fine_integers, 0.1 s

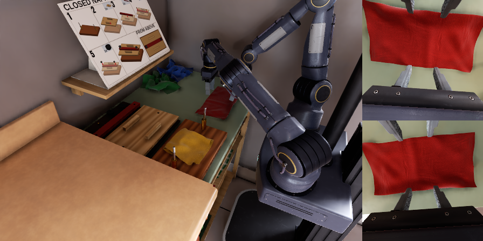R 377 -230 56, 17 0 -99, -2 -100 -1, 50. L 501 -226 57, -7 0 -100, -2 100 0, 50. Base. Camera 161 797 680, 35 -71 -61, -89 -45 1
37718,-23000,5624,-31255,284,-2667,4992,50139,-22643,5672,269,-30753,-35,4999,0,0,0

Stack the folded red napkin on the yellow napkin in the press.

37611,-22950,5632,-31242,288,-2657,4992,50157,-22663,5747,275,-30737,-8,4999,-2,-4,0
